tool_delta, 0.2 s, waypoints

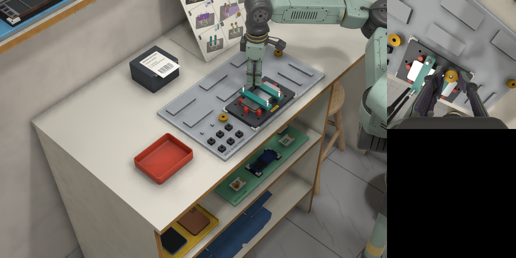R 136 1149 1288, 0 100 0, 22 0 98, 35. Base. Camera 2080, -4 73 68, 100 5 0

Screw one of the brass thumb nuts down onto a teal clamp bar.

R500500500500500438500 B500500500
